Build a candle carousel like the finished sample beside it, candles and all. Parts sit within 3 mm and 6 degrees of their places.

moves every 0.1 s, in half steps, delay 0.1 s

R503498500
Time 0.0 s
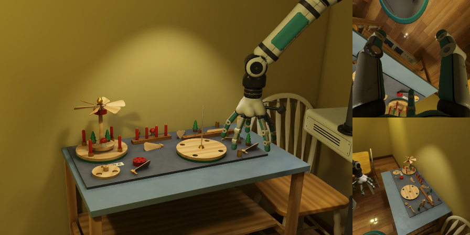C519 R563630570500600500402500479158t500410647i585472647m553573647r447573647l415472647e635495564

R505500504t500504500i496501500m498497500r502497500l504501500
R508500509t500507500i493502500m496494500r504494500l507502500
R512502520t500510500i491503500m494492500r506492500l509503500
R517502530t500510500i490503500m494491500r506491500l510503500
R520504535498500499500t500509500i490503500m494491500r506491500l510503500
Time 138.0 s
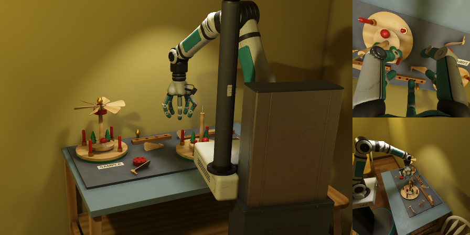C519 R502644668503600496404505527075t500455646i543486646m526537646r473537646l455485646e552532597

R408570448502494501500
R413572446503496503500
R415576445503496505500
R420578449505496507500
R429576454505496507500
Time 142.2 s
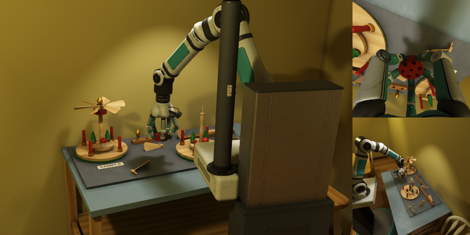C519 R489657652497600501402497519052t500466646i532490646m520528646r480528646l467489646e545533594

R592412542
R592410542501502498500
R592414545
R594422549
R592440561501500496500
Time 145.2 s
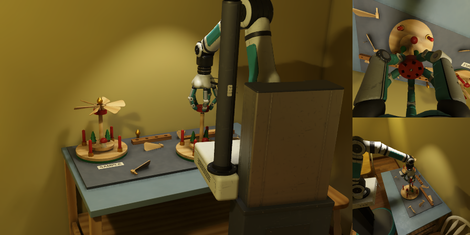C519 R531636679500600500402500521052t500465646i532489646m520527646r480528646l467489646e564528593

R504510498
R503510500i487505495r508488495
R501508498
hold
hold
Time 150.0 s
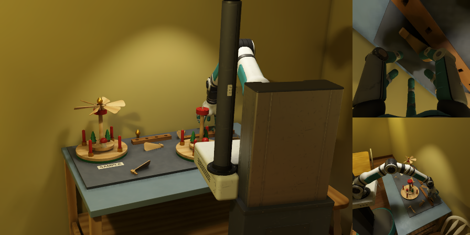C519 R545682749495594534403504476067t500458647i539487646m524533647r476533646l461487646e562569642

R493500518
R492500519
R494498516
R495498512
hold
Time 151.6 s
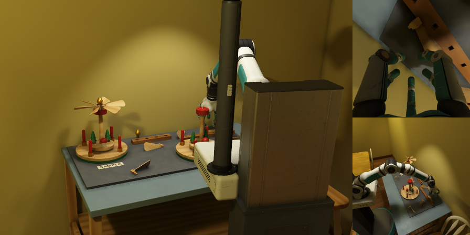C519 R546678750495594534403504476055t500465647i534489647m521529647r479529646l465489646e563567641

R521506478t500501500i499501500m499499500r501499500l501500500
R510510488i498501500m499498500r501499500l502501500
R504512495t500504498i494502498m497495498r504496498l505502498
R501514498t500499500i501500500m500501500r500500501l501500500
R501512498t500499501l500500501
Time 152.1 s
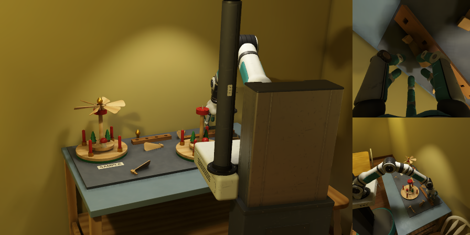C519 R550680745495594534403504476048t500468646i530491646m519525646r481526646l469490646e564564640

Rt500498501
R500500500i502499501
R498500506i503499501m501500501
R495502512
R494500516i503498502
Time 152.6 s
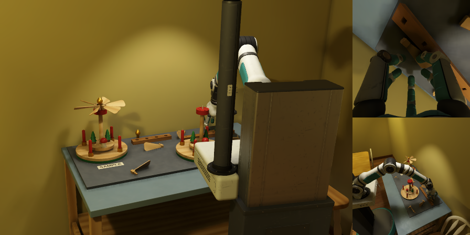C519 R550682746495594534403504476050t500467646i530491646m519527646r481526647l469490647e564566641

R492500519i503498502
R491500521i504498502
R491500521
R492500522
R492500522
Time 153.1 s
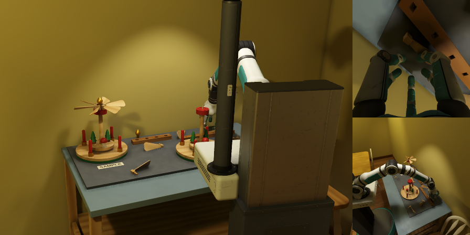C519 R547682751495594533403504476050t500467646i531490647m520527647r481526647l469490647e563571643

R494492516i500499500
R495484509i499500500
R500472503i498501499
R500462500
R501458498
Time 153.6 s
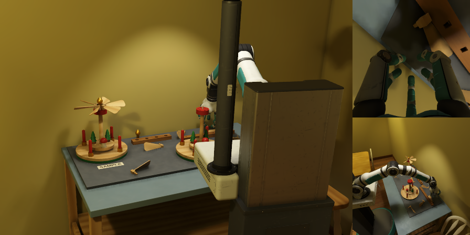C519 R546680755495594534403504476050t500467646i532489647m520527647r481526647l469490647e562573644

R501464498
R504478498
hold
R501498498
hold
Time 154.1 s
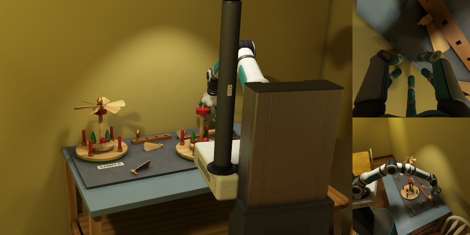C519 R546673755495594534403504476050t500467646i531490646m520527647r481526647l469490647e563570643

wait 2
R501500498t500496500i503499500m502503500r498503500l496499500
R500504497t500493500i507498500m504506500r496506500l493498500
R497508497t500490500i510497500m506508500r494508500l490497500
R495510496t500489500i511496500m506509500r493510500l489496500
R495512496t500489500i511496500m507510500r493510500l489496500
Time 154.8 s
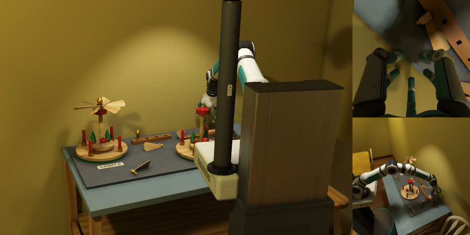C519 R545674755495594534403504476065t500459646i538488647m524532647r477532647l462488647e562570643

R495514496t500492500i508497500l491497500
R494514495
R494512495r498502500
R495508496
R498502496500498500500i501500500
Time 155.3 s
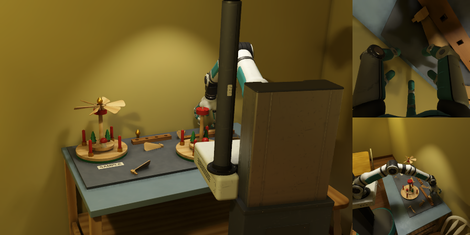C519 R543678754495594534403504476085t500450646i548484646m530541647r471541647l452484647e561572643

R505488497499496494500
R517474496496492486500
R538470492487484471500
R559476492479476457500
R575484494473472444500
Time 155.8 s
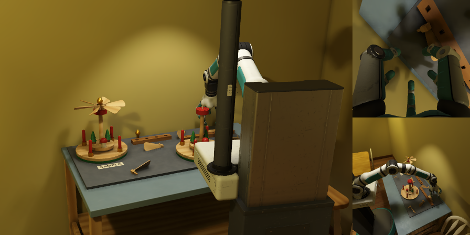C519 R549674753507596527407516466085t500450646i548484646m530541647r470541647l451484647e561572643

R582488495470472436500
R581490497471474435500
R572490500473478439500
R552492499477486452500
R533496498484492469500
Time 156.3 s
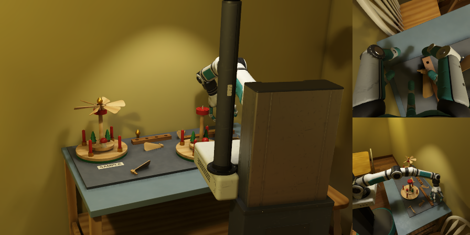C519 R570671752553584510437547438085t500449646i548484646m530541647r470541647l451484647e557588649

R518496497493496484500
hold
hold
hold
hold
R501510498
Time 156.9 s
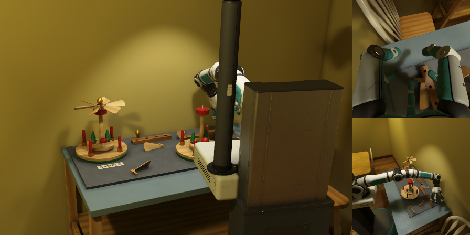C519 R573671752561579507443550435085t500449646i548484646m530541647r470541647l451484647e556596650

R501522498
R501534498
R503536497
R503530497
R504518495
